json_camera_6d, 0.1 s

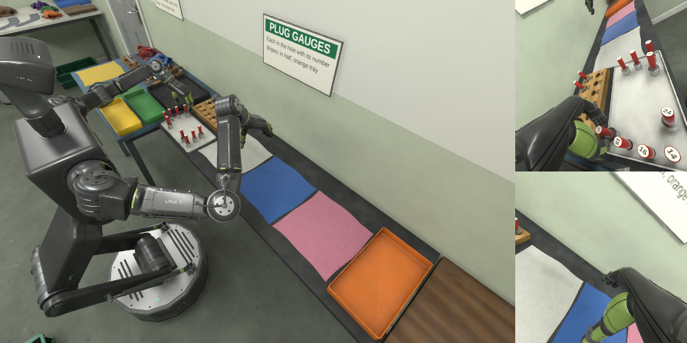R -15 -124 925, 1 66 75, 77 -49 41, 96, tips 15 -12 123, 21 106 124, 4 106 125, -13 107 122, -28 104 102. L -381 -337 1265, 1 66 75, -95 -22 21, 27, tips 15 -26 125, 24 -68 125, 6 -67 125, -10 -40 66, -22 -39 59. Base. Camera 794, -1 -66 -75
{"right": {"position": [-0.015, -0.124, 0.925], "rotation": [-0.641, -0.572, 0.512, 0.767, -0.489, 0.414], "gripper": 0.096, "thumb": [0.015, -0.012, 0.123], "index": [0.021, 0.106, 0.124], "middle": [0.004, 0.106, 0.125], "ring": [-0.013, 0.107, 0.122], "little": [-0.028, 0.104, 0.102]}, "left": {"position": [-0.381, -0.337, 1.265], "rotation": [-0.303, 0.721, -0.623, -0.953, -0.220, 0.208], "gripper": 0.027, "thumb": [0.015, -0.026, 0.125], "index": [0.024, -0.068, 0.125], "middle": [0.006, -0.067, 0.125], "ring": [-0.010, -0.040, 0.066], "little": [-0.022, -0.039, 0.059]}, "base": [0.000, 0.000, 0.000]}

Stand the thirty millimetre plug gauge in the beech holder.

{"right": {"position": [-0.015, -0.124, 0.925], "rotation": [-0.641, -0.572, 0.511, 0.767, -0.490, 0.414], "gripper": 0.096, "thumb": [0.015, -0.012, 0.123], "index": [0.021, 0.106, 0.124], "middle": [0.004, 0.106, 0.125], "ring": [-0.013, 0.107, 0.122], "little": [-0.028, 0.104, 0.102]}, "left": {"position": [-0.381, -0.337, 1.265], "rotation": [-0.303, 0.721, -0.623, -0.953, -0.220, 0.208], "gripper": 0.016, "thumb": [0.015, -0.032, 0.125], "index": [0.024, -0.063, 0.125], "middle": [0.006, -0.064, 0.126], "ring": [-0.010, -0.040, 0.066], "little": [-0.021, -0.039, 0.059]}, "base": [0.000, 0.000, 0.000]}
